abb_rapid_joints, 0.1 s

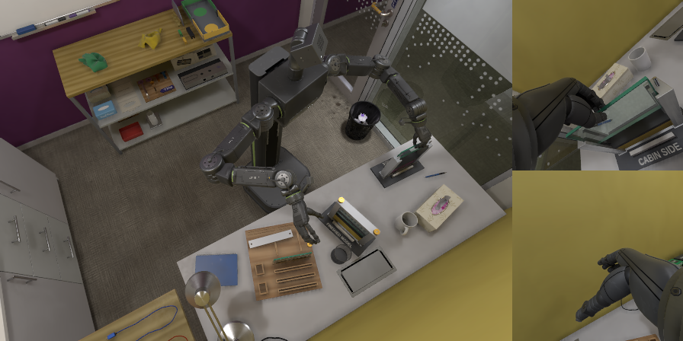R joints 90 85 -72 119 38 -60 118, 562 -402 1296, 80 28 -53, 47 -84 27, 81, tips 13 -10 103, 18 89 104, 3 90 105, -11 90 102, -24 88 86. L joints 46 63 -47 93 62 -50 12, 592 358 1004, 12 0 -99, -97 22 -12, 1, tips 13 -32 104, 20 -45 105, 6 -46 106, -8 -36 47, -17 -32 45. Torso joints 800. Base. Camera 620 -720 2291, -33 28 -90, 68 74 -2
T_ROB_R: MoveAbsJ [90.4,85.0,-71.8,119.0,37.8,-60.4,117.7], vmax, fine, tool0;
T_ROB_R: g_MoveTo 80.6;
T_ROB_R: Set_thumb [12.6,-10.4,103.3];
T_ROB_R: Set_index [17.7,89.0,104.3];
T_ROB_R: Set_middle [3.3,89.6,105.3];
T_ROB_R: Set_ring [-10.5,89.9,102.2];
T_ROB_R: Set_little [-23.6,87.9,85.7];
T_ROB_L: MoveAbsJ [45.6,63.1,-46.8,92.8,61.9,-49.9,12.1], vmax, fine, tool0;
T_ROB_L: g_MoveTo 0.7;
T_ROB_L: Set_thumb [12.7,-32.0,104.4];
T_ROB_L: Set_index [20.2,-44.7,105.4];
T_ROB_L: Set_middle [6.2,-45.9,105.6];
T_ROB_L: Set_ring [-8.2,-36.4,47.3];
T_ROB_L: Set_little [-17.1,-32.2,44.9];
Set_torso [800.1];
Set_base [0.0,0.0,0.0];

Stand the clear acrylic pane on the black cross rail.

T_ROB_L: MoveAbsJ [42.2,61.7,-47.7,90.7,59.5,-45.5,12.2], vmax, fine, tool0;
T_ROB_L: g_MoveTo 0.0;
T_ROB_L: Set_thumb [16.1,-51.8,96.2];
T_ROB_L: Set_index [18.0,-35.4,101.7];
T_ROB_L: Set_middle [5.1,-37.5,101.0];
T_ROB_L: Set_ring [-8.4,-35.7,46.8];
T_ROB_L: Set_little [-16.6,-32.1,45.0];
Set_base [0.0,0.1,0.0];
